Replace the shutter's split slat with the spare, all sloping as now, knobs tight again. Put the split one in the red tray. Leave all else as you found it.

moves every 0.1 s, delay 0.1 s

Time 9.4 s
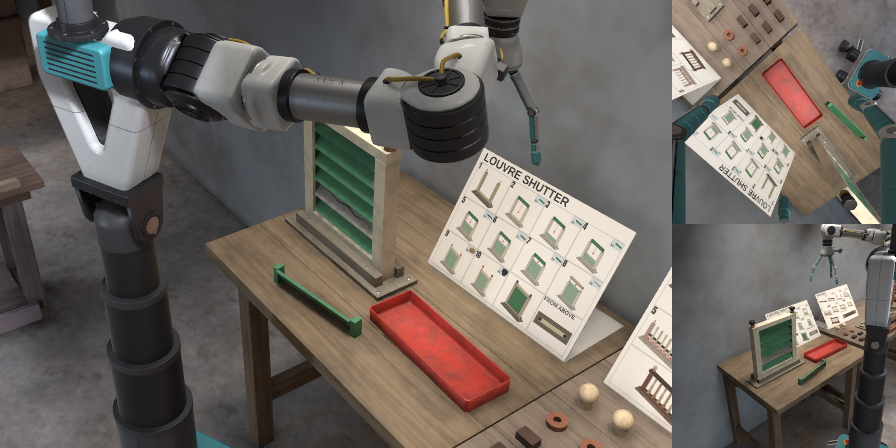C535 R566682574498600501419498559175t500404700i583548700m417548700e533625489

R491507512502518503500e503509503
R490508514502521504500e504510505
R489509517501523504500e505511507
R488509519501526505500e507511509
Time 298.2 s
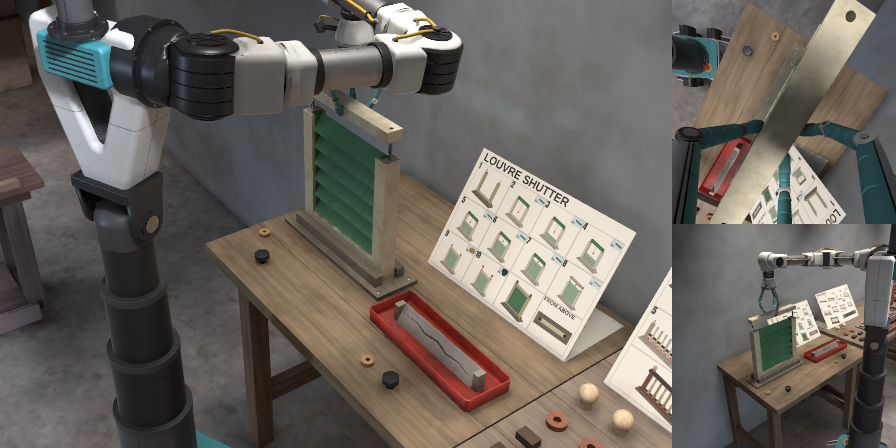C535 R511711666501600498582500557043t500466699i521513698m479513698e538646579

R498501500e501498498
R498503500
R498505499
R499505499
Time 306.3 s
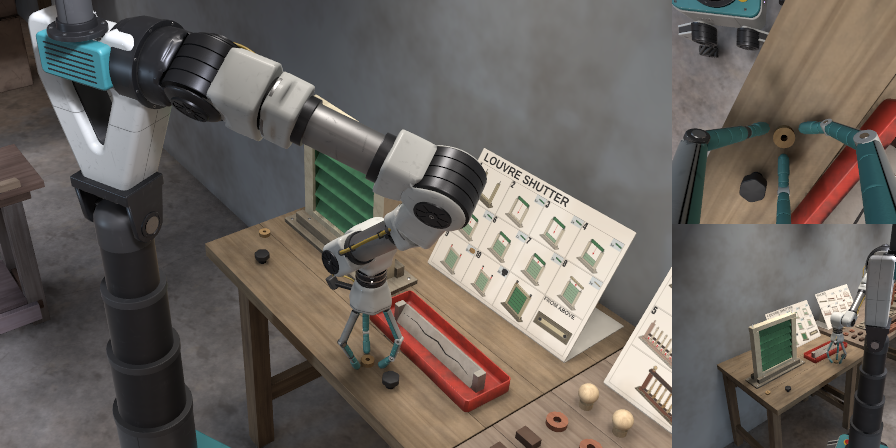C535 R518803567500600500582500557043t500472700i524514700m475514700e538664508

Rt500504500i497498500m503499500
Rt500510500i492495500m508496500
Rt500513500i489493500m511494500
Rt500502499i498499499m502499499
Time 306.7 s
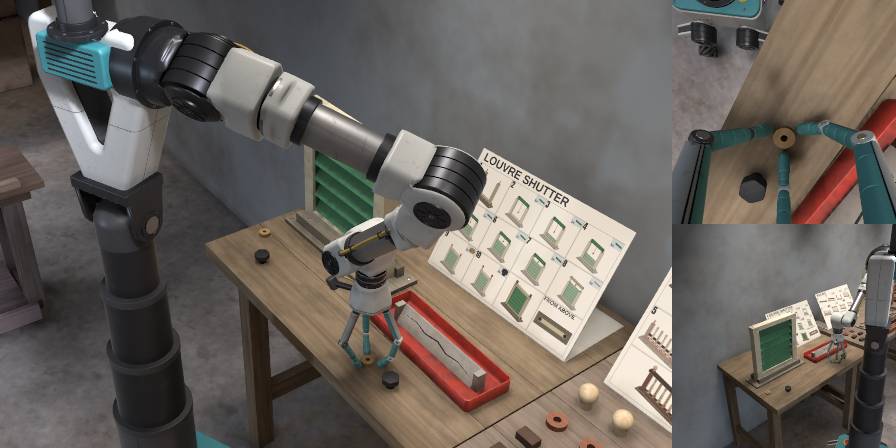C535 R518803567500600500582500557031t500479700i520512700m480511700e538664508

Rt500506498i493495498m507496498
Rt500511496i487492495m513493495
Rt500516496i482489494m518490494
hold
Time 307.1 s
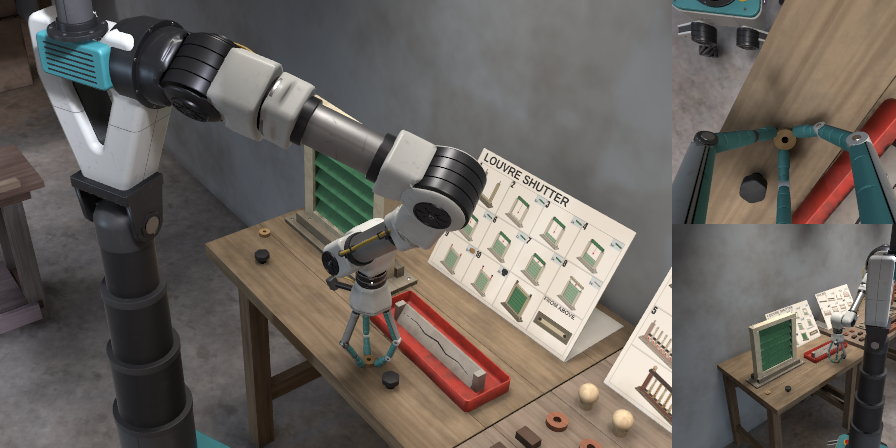C535 R518804567500600500582500557022t500484699i516509699m485509699e538664508

Rt500512496i482489493
hold
hold
R499493500
R499485501
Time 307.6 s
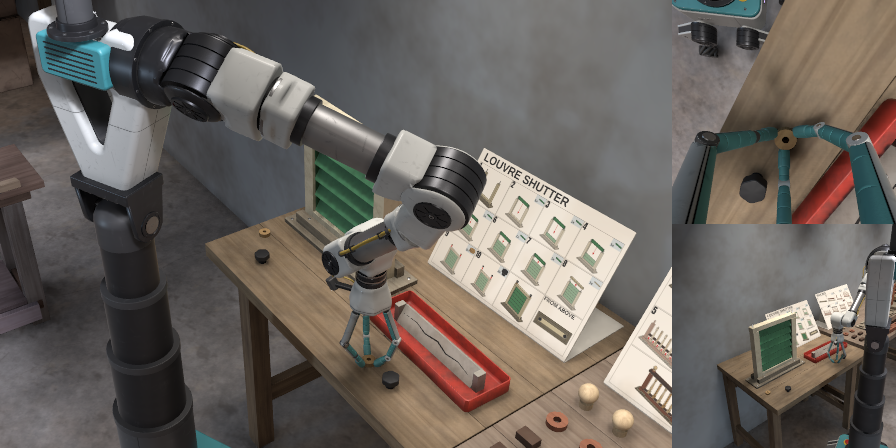C535 R518804567500600500582500557021t500485699i516509699m485509699e538664508

R500470503
R501456505
R505444512
R509437519
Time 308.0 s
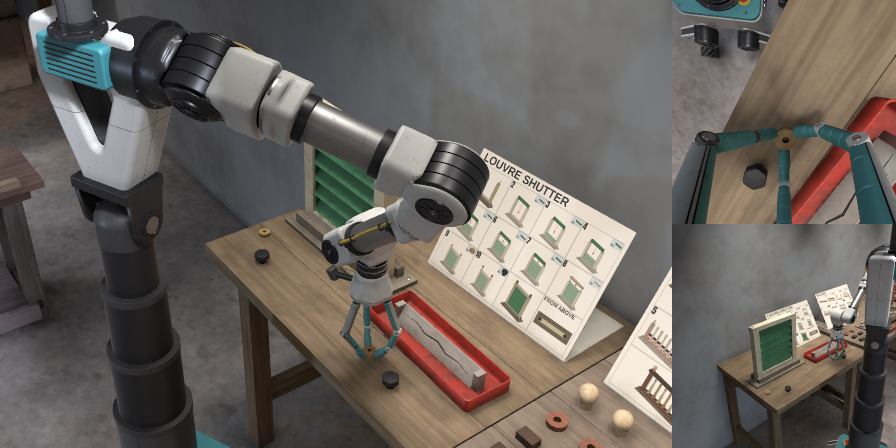C535 R518796568500600500582500557021t500485699i516509699m485509699e538660505

R512434525
R513433528
R513433529
R513433530
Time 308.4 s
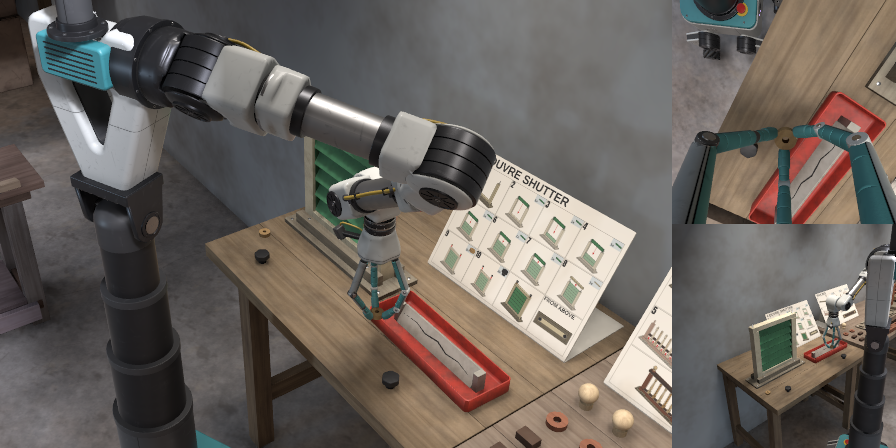C535 R522775575500600500582499557021t500485699i516509699m485509699e539651501

R513434529
R513434530
R513434529
R513433530i481490493m517492494
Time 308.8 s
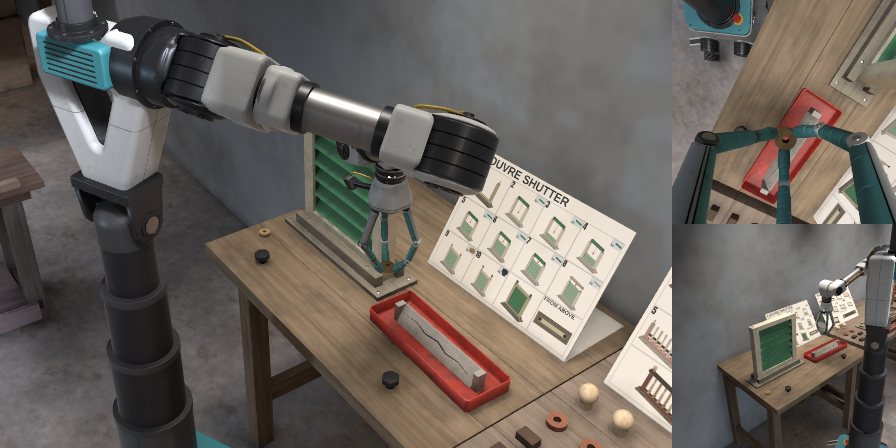C535 R527754585500600500582500557021t500485699i516509699m485509699e539646501

R512434532e507491514
R511436535500500500500e508493519
R508439541e511494530
R504444546
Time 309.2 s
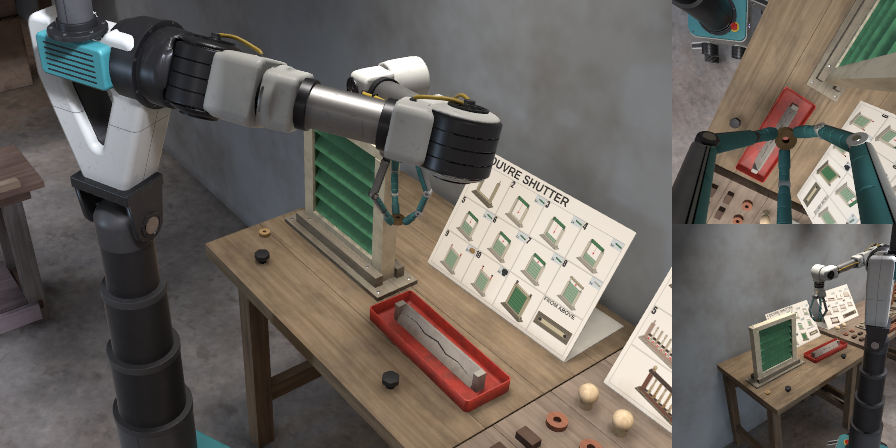C535 R532732595500600500582500557021t500485699i516510699m485509699e541643505

R499450553
R495456558
R491461562
R489467563
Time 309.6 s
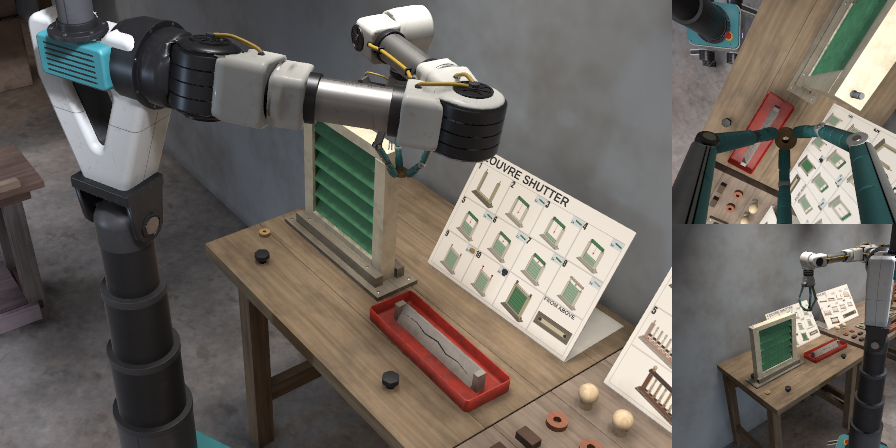C535 R533715611500600500582500557021t500485699i516510699m485509699e546643521

R489477556
R491488545
R493502528
R496510513
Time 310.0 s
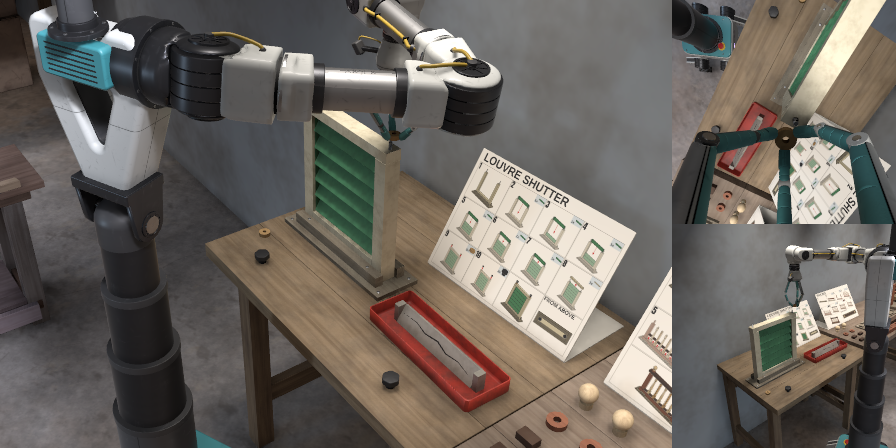C535 R530707631500600500582500557021t500485699i516510699m485509699e547643541

R498511504
hold
hold
hold
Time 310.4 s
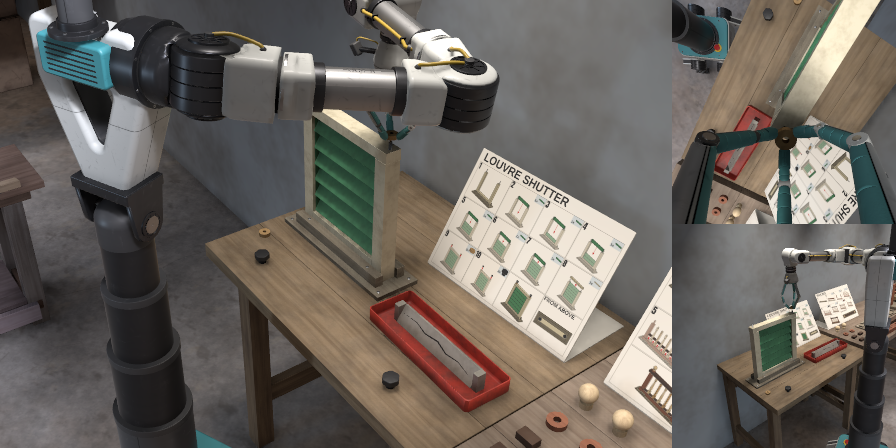C535 R530710634500600500582500557021t500485699i516510699m485509699e547645544

R498499499
R498499499
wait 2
R498499499
hold
Ri482489493m518493494
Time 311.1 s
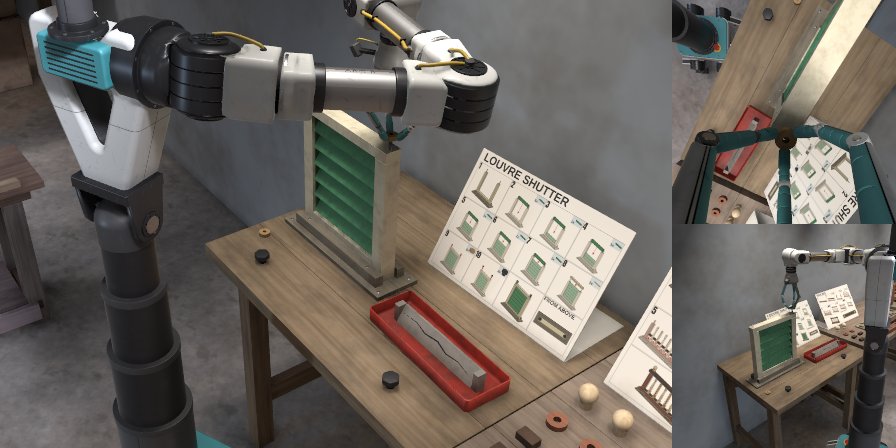C535 R530710634500600500582500557021t500485699i516510699m485509699e547645544

hold
hold
R497500499
R497501498
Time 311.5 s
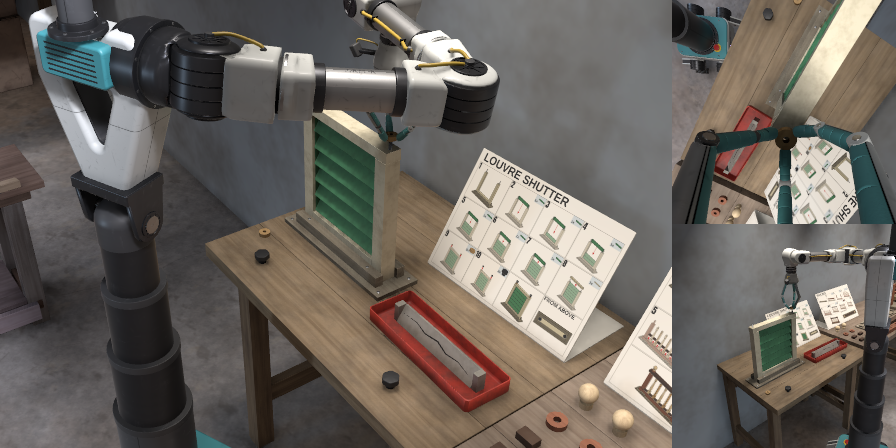C535 R530710634500600500582500557021t500485698i516510699m486510699e547645544

R497504498
R498505499
R499505499t501511497i481490493m517491494
R499504500
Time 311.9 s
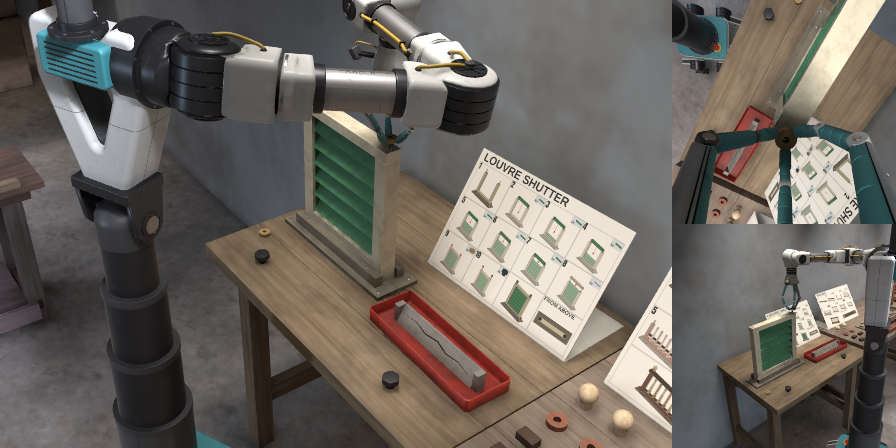C535 R529712634500600500582500557021t500485698i516510699m486510699e547646544

hold
R498501500
hold
hold
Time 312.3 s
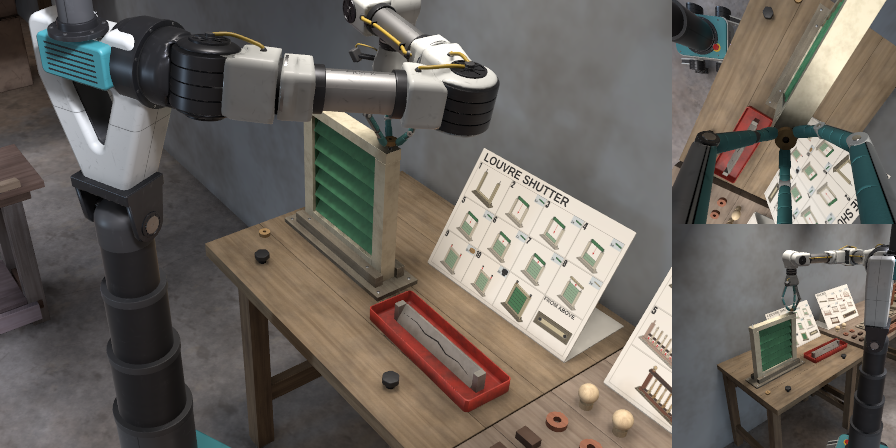C535 R529713634500600500582500557021t500485699i516510699m486509699e547646544

hold
R498502499
R498505499
R499507499
R499507500t501508498i485493495m513494496
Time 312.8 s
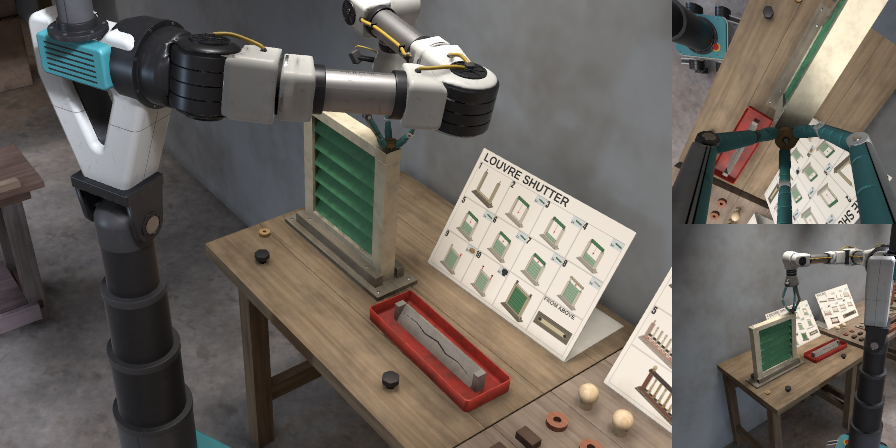C535 R529714633500600500582500557021t500485699i516510699m486509699e547647544

Rt500503499i495498499m504498499
R498502500t500499500i501500500m499500500
Rt500499500i501500500m499501500
Rt500498500i502500500m499501500
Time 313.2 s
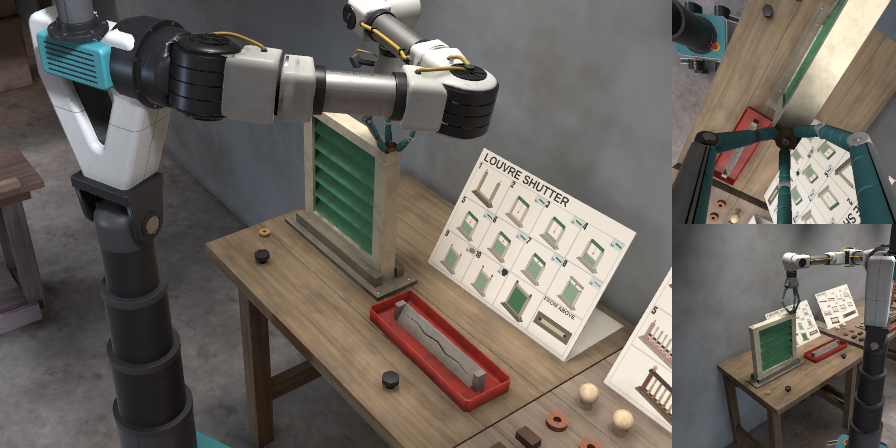C535 R529716634500600500582500557024t500484699i517511700m484510699e547647544

Rt500498500i502501500m499501500
Rt500493500i505503500m496502500
Rt500491500i507504500m493503500
hold
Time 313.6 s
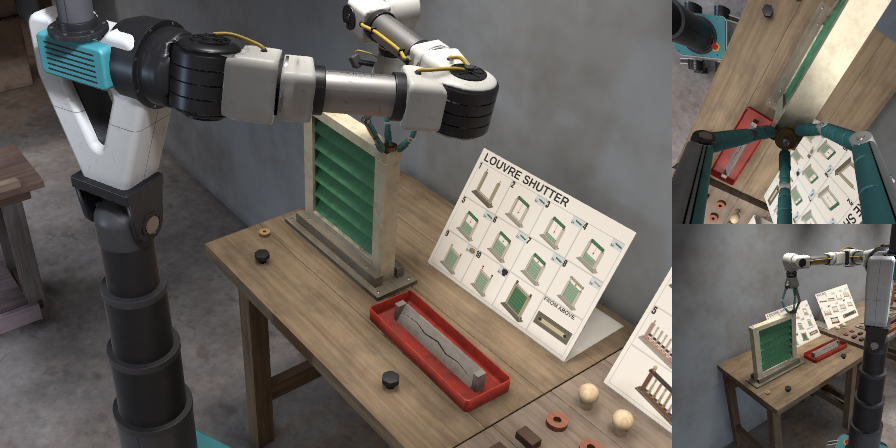C535 R529716634500600500582500557032t500478699i521512700m481512699e547648544

Rt500496500
Ri501500500
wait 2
R499495500
R498491500
R498483500i499500500e501490499
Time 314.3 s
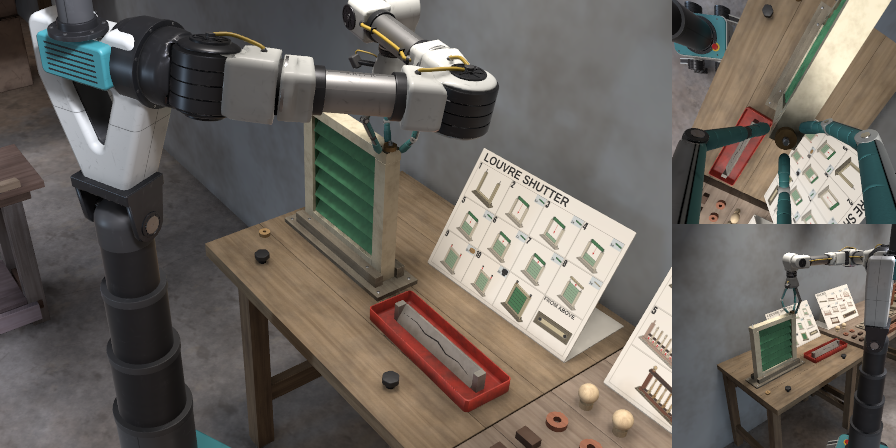C535 R529716634500600500582500557043t500473699i525514700m477514699e547647544

R496477500t500499500m499500500e501489500
R485473503
R472475507
R458493511
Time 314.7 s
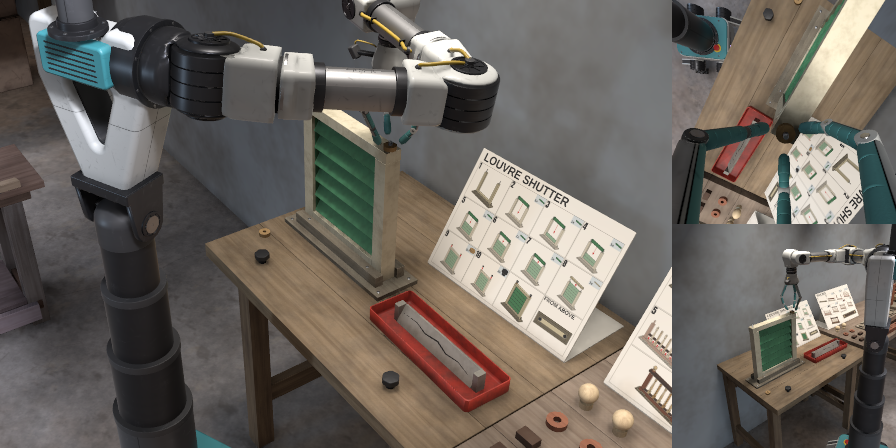C535 R528710634500600500582499557043t500472699i524514700m476514699e547644544

R449514514
R446532516
R447541517
R450545520e490523533
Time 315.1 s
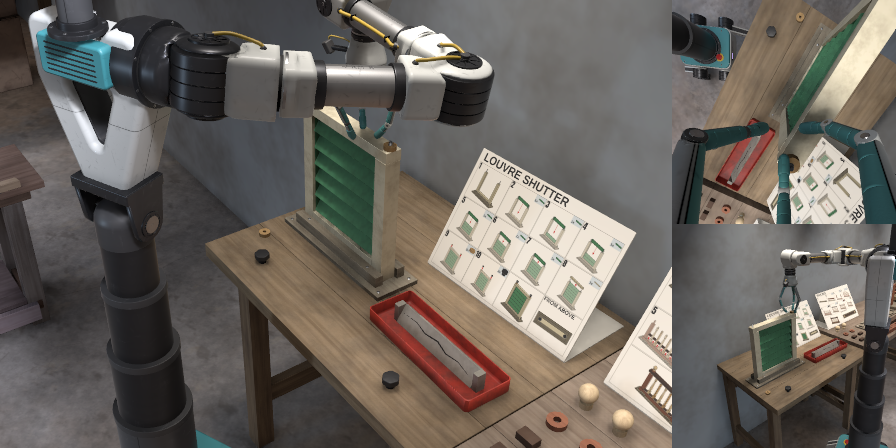C535 R514712638501600500582500557043t500472699i524514700m476514699e546647553

R454548522
R458549525
R461552527
R463552528
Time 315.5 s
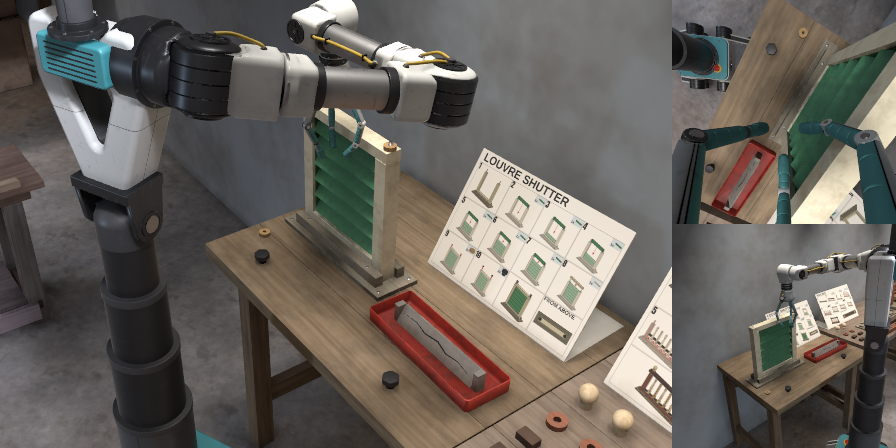C535 R499728645500600500582500557043t500472699i524514700m476514699e542655565

R465553528
R465553529
R465554528e473529533
R464553529
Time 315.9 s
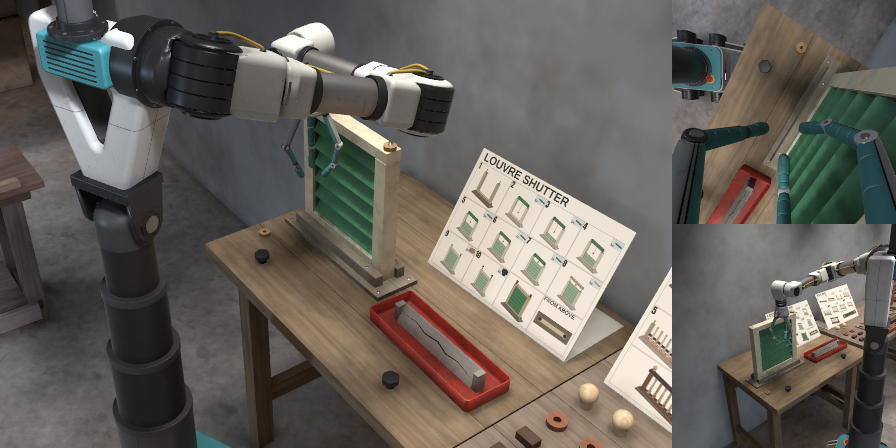C535 R487745655500600499582500557043t500472699i524514700m476514699e535666577

R465553528
R465553528
R465553529
R465553529
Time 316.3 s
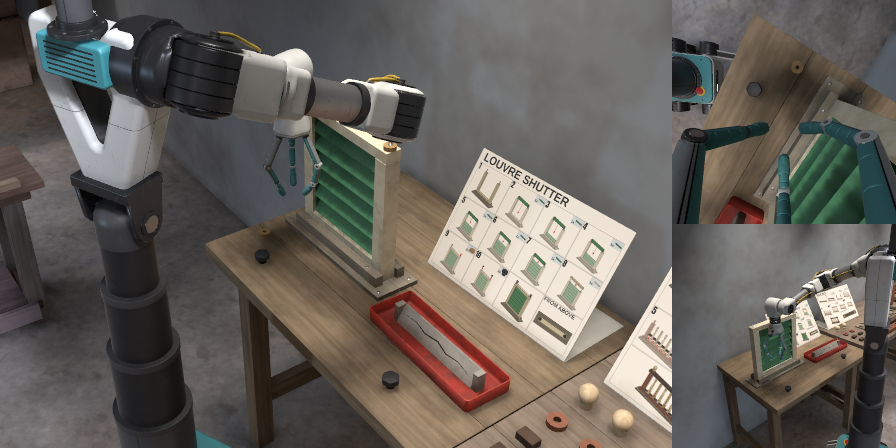C535 R476763665500600499582500557043t500472699i524514700m476514699e524676589

R465553528e458525528
R466551528
R467548526
R473539521
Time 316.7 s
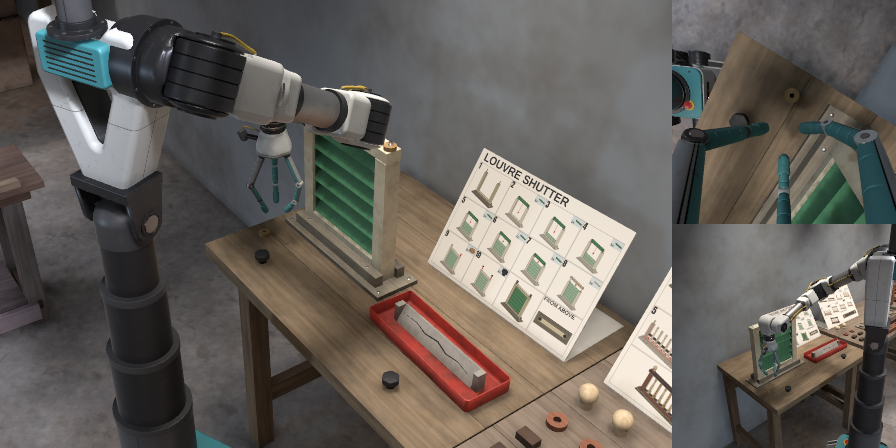C535 R465781674500600499582500557043t500472699i524514700m476514699e510684599

R480528515
R489516508
hold
hold
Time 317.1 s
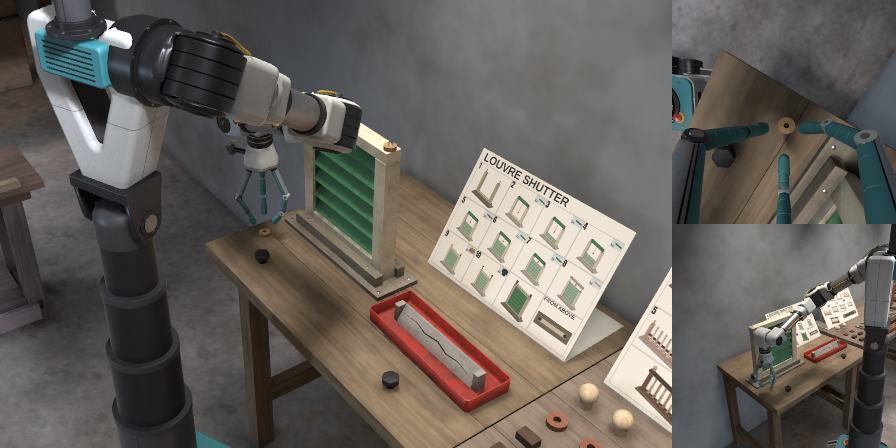C535 R458792680500600500582500557043t500472699i524514700m476514699e498690604

R499499500500500500500
hold
R499499500
hold
